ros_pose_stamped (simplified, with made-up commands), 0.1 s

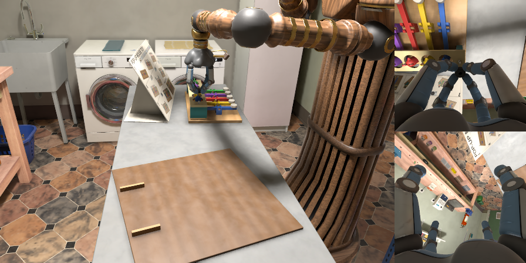R 773 -206 614, 57 3 -82, -1 100 3, 195, tips 0 -110 179, 109 0 179, 0 109 179, -109 0 179. L 561 -145 156, 0 1 -100, -57 82 0, 22, tips 0 21 177, 21 0 176, 0 -21 176, -21 0 176. Base. Camera 897 1077 611, -23 -85 -46, -97 25 3
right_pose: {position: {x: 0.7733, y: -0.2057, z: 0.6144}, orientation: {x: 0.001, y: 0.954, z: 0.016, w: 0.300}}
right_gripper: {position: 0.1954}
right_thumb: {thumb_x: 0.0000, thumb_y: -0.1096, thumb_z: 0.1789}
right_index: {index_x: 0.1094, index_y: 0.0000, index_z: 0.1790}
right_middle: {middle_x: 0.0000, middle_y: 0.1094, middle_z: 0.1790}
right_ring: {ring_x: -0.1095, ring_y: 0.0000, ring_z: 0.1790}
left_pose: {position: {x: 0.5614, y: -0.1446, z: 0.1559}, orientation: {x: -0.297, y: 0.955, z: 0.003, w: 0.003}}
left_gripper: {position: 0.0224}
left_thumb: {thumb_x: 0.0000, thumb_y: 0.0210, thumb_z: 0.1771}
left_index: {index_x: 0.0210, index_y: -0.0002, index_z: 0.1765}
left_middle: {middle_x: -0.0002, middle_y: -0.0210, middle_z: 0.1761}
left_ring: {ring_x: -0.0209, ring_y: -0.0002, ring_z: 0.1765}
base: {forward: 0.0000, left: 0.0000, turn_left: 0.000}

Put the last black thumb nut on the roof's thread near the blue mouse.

right_pose: {position: {x: 0.7736, y: -0.2055, z: 0.6141}, orientation: {x: 0.001, y: 0.954, z: 0.016, w: 0.300}}
right_ring: {ring_x: -0.1094, ring_y: 0.0000, ring_z: 0.1790}
left_pose: {position: {x: 0.5600, y: -0.1478, z: 0.1461}, orientation: {x: -0.301, y: 0.954, z: 0.001, w: -0.002}}
left_gripper: {position: 0.0074}
left_thumb: {thumb_x: 0.0000, thumb_y: 0.0127, thumb_z: 0.1724}
left_index: {index_x: 0.0078, index_y: -0.0001, index_z: 0.1693}
left_middle: {middle_x: -0.0003, middle_y: -0.0093, middle_z: 0.1703}
left_ring: {ring_x: -0.0081, ring_y: -0.0001, ring_z: 0.1693}
base: {forward: 0.0000, left: -0.0002, turn_left: 0.000}
